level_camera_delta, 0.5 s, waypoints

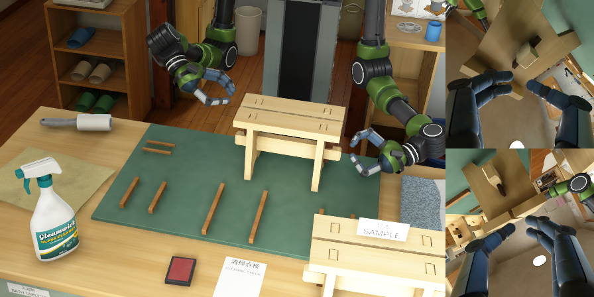R 27 833 1430, 90 40 -16, 33 -38 87, 16, tips 0 -16 144, 12 17 146, -12 17 146. L 359 934 1328, -98 -14 11, -17 61 -77, 19, tips 0 19 129, 12 -18 130, -12 -18 130. Base. Camera 1058, 1 58 82, 100 -2 0

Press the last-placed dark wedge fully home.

R495576486510509442504t500497501i500500501m500501501 L488500502500515500501t500500500i500500500m500500500 B500500500
